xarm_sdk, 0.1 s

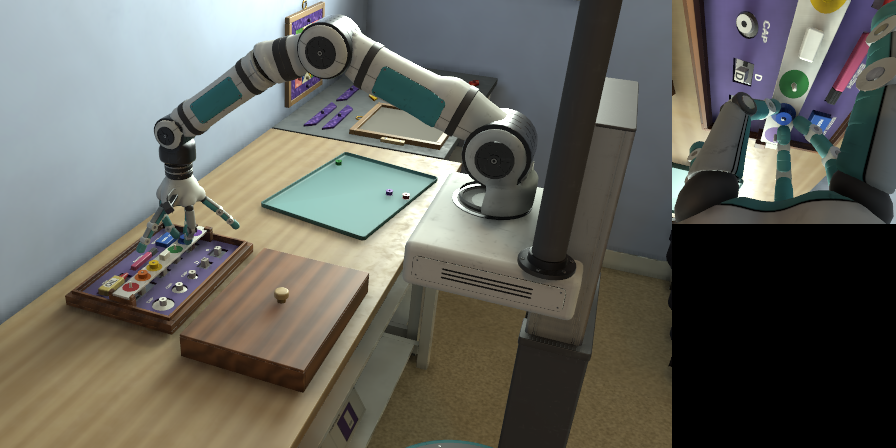R 728 7 67, -1 0 -100, 80 -60 -1, 25, tips 0 -20 146, 111 -36 131, 12 16 146, -13 17 146, -111 -36 131. Base. Camera -75 1198 866, 30 -83 -48, -93 -36 4
arm.set_servo_cartesian([728.2, 7.4, 66.7, -179.5, 0.3, 53.3])
arm.set_gripper_position(134)
arm.move_thumb(0.0, -20.4, 146.5)
arm.move_index(110.5, -36.0, 130.9)
arm.move_middle(11.9, 16.4, 146.1)
arm.move_ring(-12.6, 16.6, 146.4)
arm.move_little(-110.8, -36.1, 130.8)
base.move(0.0, 0.0, 0.0)

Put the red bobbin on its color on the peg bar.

arm.set_servo_cartesian([728.4, 7.7, 71.1, -179.5, 0.3, 53.3])
arm.move_thumb(0.0, -20.5, 146.5)
arm.move_index(112.4, -36.6, 129.6)
arm.move_middle(12.1, 16.2, 146.4)
arm.move_ring(-12.1, 16.4, 146.4)
arm.move_little(-111.7, -36.3, 130.0)
